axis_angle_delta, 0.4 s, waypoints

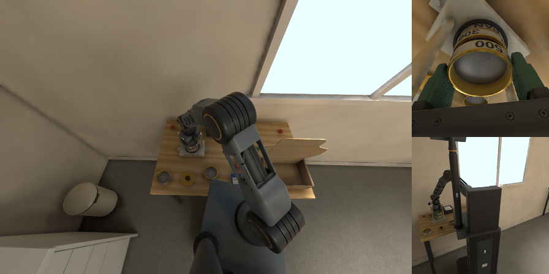R 378 354 104, 0 0 -100, 90 -44 0, 75. Base. Head 13 58. Camera 7 182 782, 52 12 -85, 23 -97 0

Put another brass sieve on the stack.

position: 0.0 0.0 -0.8; rotation: -0.59 -0.30 0.75 0.4; gripper: 6.6
base: 0.0 0.0 0.0
head: -0.5 -0.1
